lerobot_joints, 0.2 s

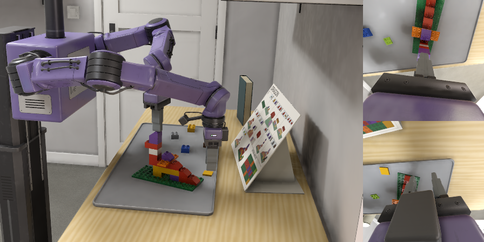R joints 104 26 59 72 -45 -85 55, 597 -167 116, 0 0 -100, 16 -99 0, 42. L joints 107 8 77 96 78 93 40, 409 -63 182, 1 0 -100, -28 -96 0, 0. Torso joints 704. Base. Camera 687 -1428 655, -14 94 -31, 99 15 3
{"right_j1.pos": 103.8, "right_j2.pos": 26.0, "right_j3.pos": 59.2, "right_j4.pos": 72.2, "right_j5.pos": -45.1, "right_j6.pos": -84.6, "right_j7.pos": 54.5, "right_grip.pos": 44, "left_j1.pos": 107.5, "left_j2.pos": 8.5, "left_j3.pos": 76.6, "left_j4.pos": 96.3, "left_j5.pos": 78.2, "left_j6.pos": 92.9, "left_j7.pos": 40.1, "left_grip.pos": 0, "t1.pos": 703.5, "forward.pos": 0.0, "left.pos": 0.0, "turn_left.pos": 0.0}

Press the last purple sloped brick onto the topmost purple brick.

{"right_j1.pos": 103.8, "right_j2.pos": 25.9, "right_j3.pos": 59.3, "right_j4.pos": 71.8, "right_j5.pos": -44.8, "right_j6.pos": -84.9, "right_j7.pos": 54.4, "right_grip.pos": 44, "left_j1.pos": 107.5, "left_j2.pos": 8.6, "left_j3.pos": 76.7, "left_j4.pos": 95.8, "left_j5.pos": 78.6, "left_j6.pos": 93.0, "left_j7.pos": 39.5, "left_grip.pos": 5, "t1.pos": 701.4, "forward.pos": 0.0, "left.pos": 0.0, "turn_left.pos": 0.0}
